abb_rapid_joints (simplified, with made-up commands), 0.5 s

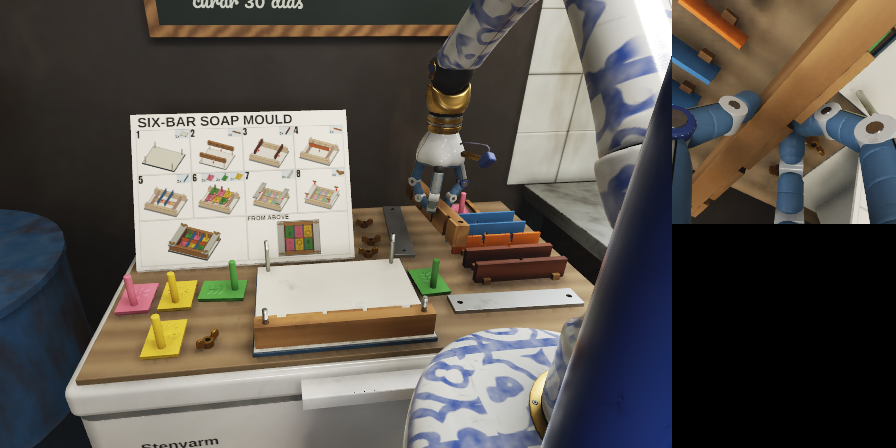R joints 1 35 3 94 -2 51 -97, 560 16 975, 1 0 -100, -17 98 0, 17, tips 0 -26 147, 7 10 142, -5 10 141. Torso joints 585. Base. Camera -184 301 1336, 88 -11 -46, -12 -99 1
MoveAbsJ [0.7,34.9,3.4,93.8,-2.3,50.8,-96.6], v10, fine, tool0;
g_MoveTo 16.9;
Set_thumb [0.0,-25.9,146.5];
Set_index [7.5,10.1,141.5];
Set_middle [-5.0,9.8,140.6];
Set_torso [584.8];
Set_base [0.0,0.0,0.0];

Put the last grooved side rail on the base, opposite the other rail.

MoveAbsJ [-1.3,21.7,15.0,109.8,-8.6,47.4,-120.3], v300, fine, tool0;
g_MoveTo 2.2;
Set_thumb [1.0,4.1,130.5];
Set_index [-0.5,-10.9,130.6];
Set_middle [-9.2,-9.3,137.7];
Set_base [-0.1,0.1,0.0];
